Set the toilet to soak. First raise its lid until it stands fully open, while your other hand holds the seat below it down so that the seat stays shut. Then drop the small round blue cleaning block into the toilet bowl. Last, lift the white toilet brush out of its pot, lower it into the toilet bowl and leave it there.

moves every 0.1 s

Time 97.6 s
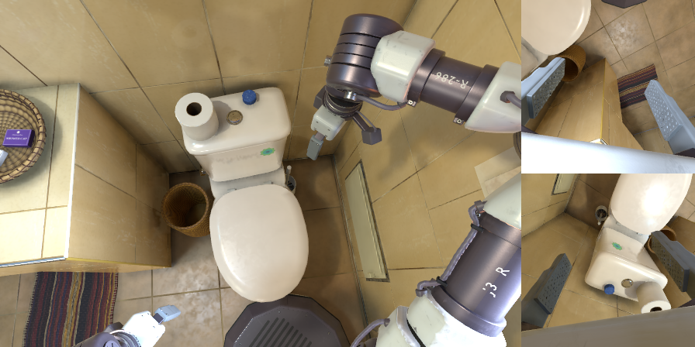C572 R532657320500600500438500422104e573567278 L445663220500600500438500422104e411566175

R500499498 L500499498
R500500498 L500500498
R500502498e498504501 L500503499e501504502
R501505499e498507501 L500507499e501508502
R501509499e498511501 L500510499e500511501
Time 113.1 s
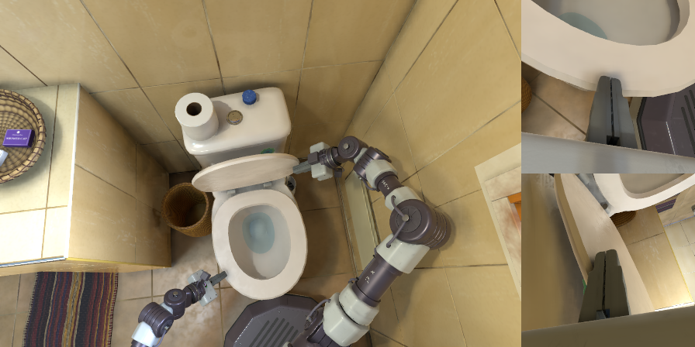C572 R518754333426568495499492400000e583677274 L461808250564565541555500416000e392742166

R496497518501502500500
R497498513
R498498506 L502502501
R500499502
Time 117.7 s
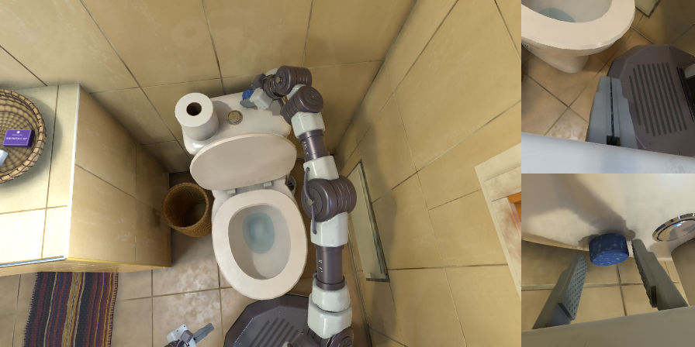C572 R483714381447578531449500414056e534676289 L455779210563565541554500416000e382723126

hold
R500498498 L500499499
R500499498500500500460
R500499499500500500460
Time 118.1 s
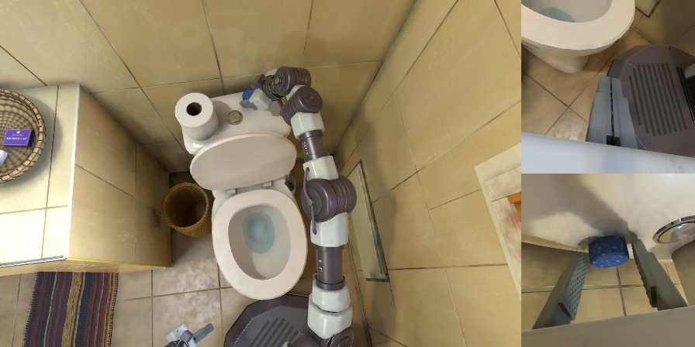C572 R483714381447579532449500414054e534676289 L455779210563565541554500416000e382723126

R500499498500500500460
R500499498500500500460
R500499498500500500460
R500499499500500500490
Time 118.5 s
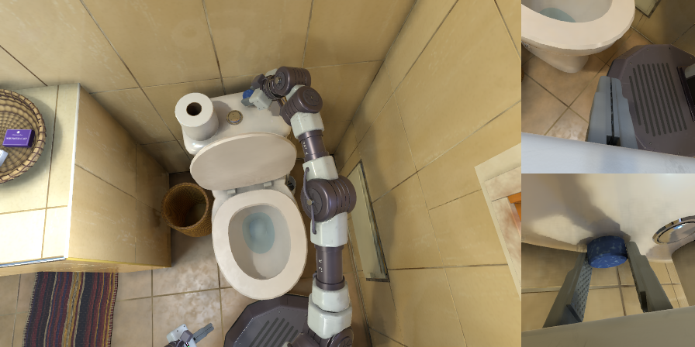C572 R483714381447579532449500414043e534676289 L455779210563565541554500416000e382723126

R500498499500500500490
R500498498500500500490
hold
hold
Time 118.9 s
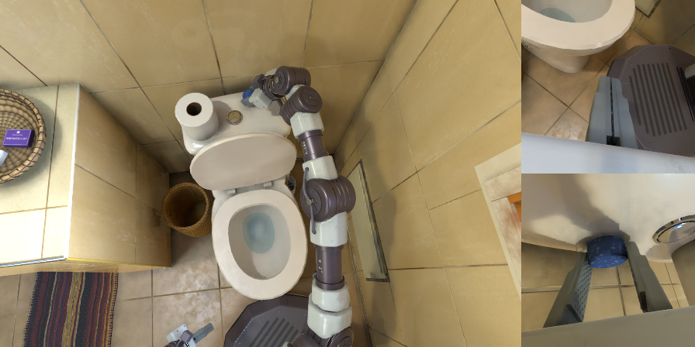C572 R483714381447579531449500414042e534676289 L455779210563565541554500416000e382723126

hold
R501499499
hold
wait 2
R503487496
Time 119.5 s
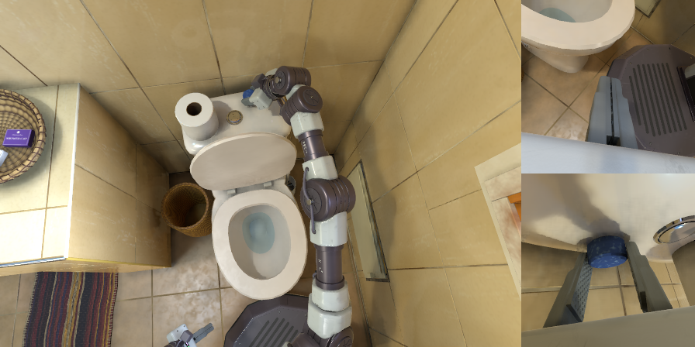C572 R483714381447579531449500414042e534676290 L455779210563565541554500416000e382723126

R507475493
R518469484500498500500
R529473474500496499500
R538483466500494499500
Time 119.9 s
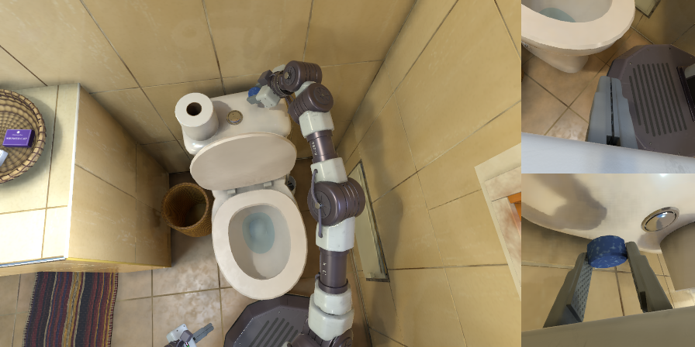C572 R490704376446579530452501412042e540669285 L455779210564565541554500416000e382723126

R541492462500492499500
R542498461499492499500
R542499461499492498500
R540501459499491498500e532483471
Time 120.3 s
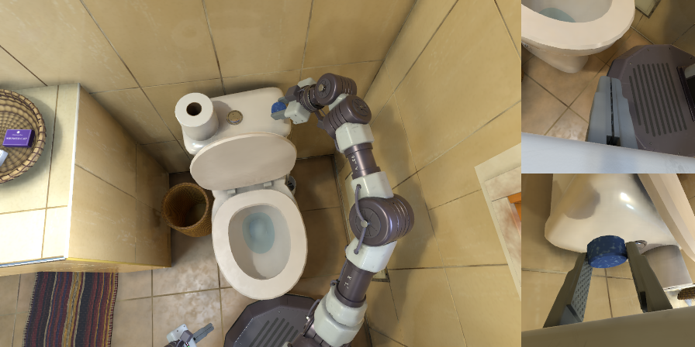C572 R507703360444579525461501408042e559658272 L455779210564565541554500416000e382723126

R535506457499490498500
R528516454499488498500
R519525454500487498500
R506534457500487497500
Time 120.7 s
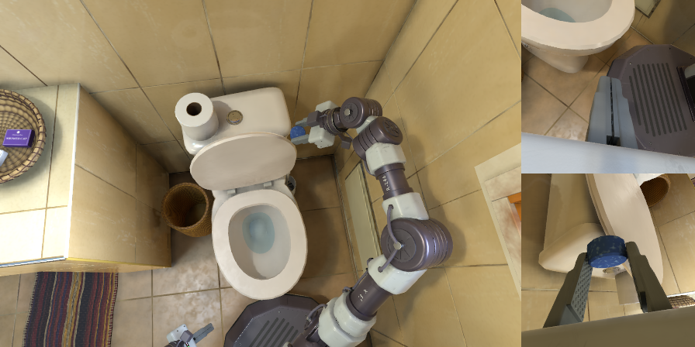C572 R518707345443580517474502403042e571653260 L455779210563565541554500416000e382723126

R495539461499487497500
R486542466499488498500
R481543470499489499500e504507506
R478543473500489499500e507513511
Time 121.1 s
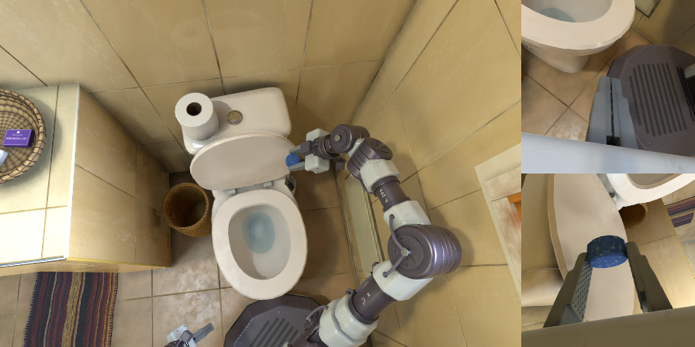C572 R515724330443582506491502400042e573653258 L455779210563565541554500416000e382723126

R477543474500489498500e509517516
R477542474500490498500e504517518
R477542474500490498500
R476543474500490498500
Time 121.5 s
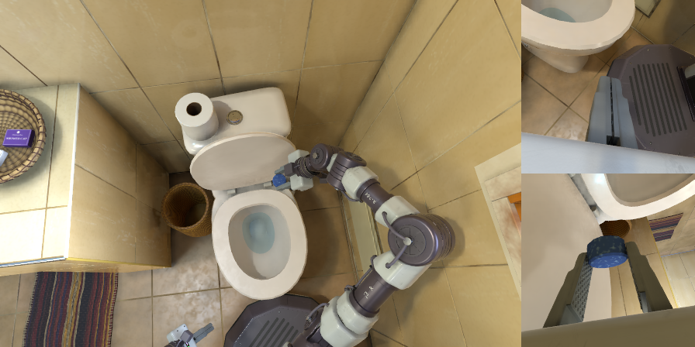C572 R504745318445583496508501400042e574659265 L455779210563565541554500416000e382723126

R476543474500490499500
R477543475500490499500
R477542475500490499500
R477542475500490499500e475515525
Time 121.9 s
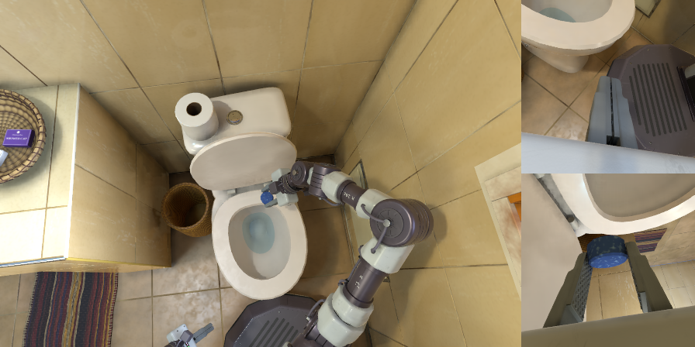C572 R494763308448585488523501403042e568665275 L455779210563566541555500416000e382723126

R478542475500490499500e472516525
R481535479500492499500
R486526485500494500500
R493512491
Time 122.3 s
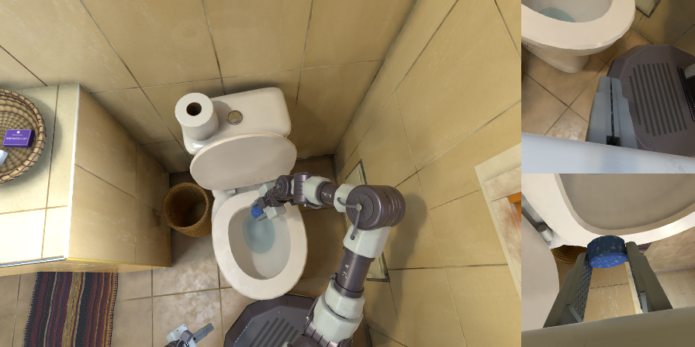C572 R486779300451585482535500406042e558671283 L455779210563565541554500416000e382723126

R498503496501499500500
hold
hold
hold
hold
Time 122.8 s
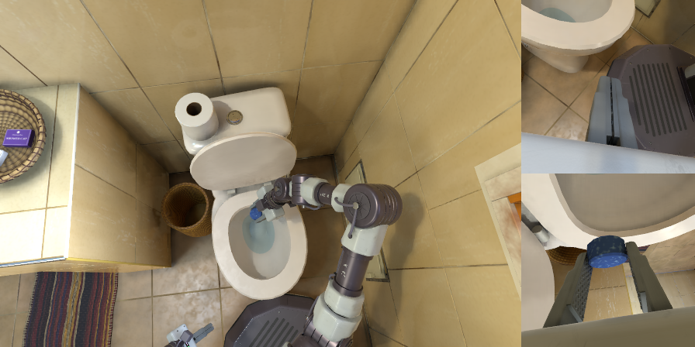C572 R486780299451585482535500406042e557672284 L455779210563565541554500416000e382723126

hold
R500499501
hold
hold
hold
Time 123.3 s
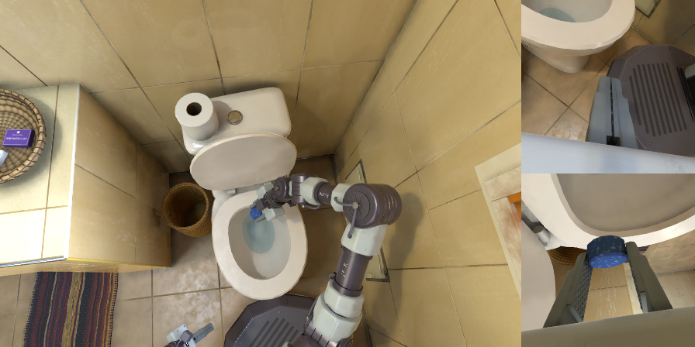C572 R486780299451585482535500406042e557672284 L455779210563565541554500416000e382723126

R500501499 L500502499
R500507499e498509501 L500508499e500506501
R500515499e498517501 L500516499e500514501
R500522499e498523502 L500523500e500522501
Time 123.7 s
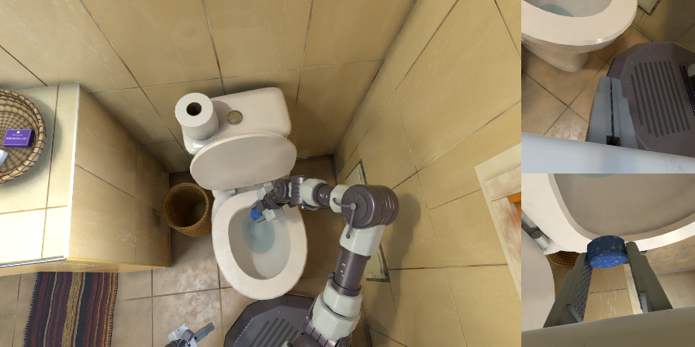C572 R486783299451585482535500406042e557675284 L455783210563566541554500416000e382726126

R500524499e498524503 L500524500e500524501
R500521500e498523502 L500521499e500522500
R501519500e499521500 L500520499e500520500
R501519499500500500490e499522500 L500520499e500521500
